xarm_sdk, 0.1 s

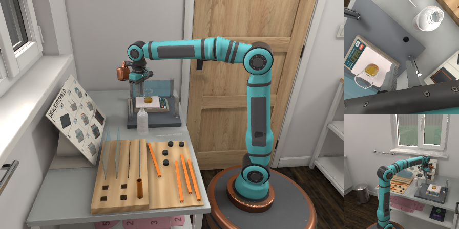R 703 32 976, 0 0 -100, 22 98 0, 20. Base. Camera 154 1159 1572, 27 -82 -50, -95 -33 2
arm.set_servo_cartesian([702.8, 32.3, 975.5, -179.8, -0.1, 167.3])
arm.set_gripper_position(157)
base.move(0.0, 0.0, 0.0)

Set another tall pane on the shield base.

arm.set_servo_cartesian([692.4, 95.6, 976.3, -179.7, -0.1, 157.8])
base.move(-0.2, 0.1, 0.0)
